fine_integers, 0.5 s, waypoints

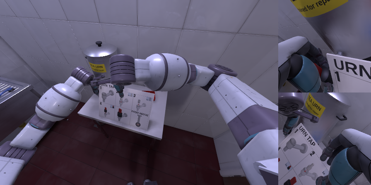R 522 48 333, 5 2 -100, 99 10 6, 41, tips 21 27 153, 33 89 155, 9 88 154. L 695 271 188, -1 1 -100, -92 -40 0, 35, tips 22 -30 154, 34 -85 155, 9 -85 155. Base. Camera 140 -10 721, 67 -8 -74, -12 -99 0
52199,4816,33349,20861,23124,809,4090,2131,2722,15341,3347,8862,15471,885,8841,15435,69530,27082,18849,-26245,17164,158,3483,2191,-2978,15380,3362,-8481,15537,913,-8521,15470,0,0,0

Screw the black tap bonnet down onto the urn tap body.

52208,4807,33340,20861,23124,807,4117,2145,2729,15342,3344,8866,15468,880,8839,15501,69604,27093,18812,-21835,22580,208,1764,2296,-4710,14943,3254,-7536,15324,913,-7856,15291,-2,5,0
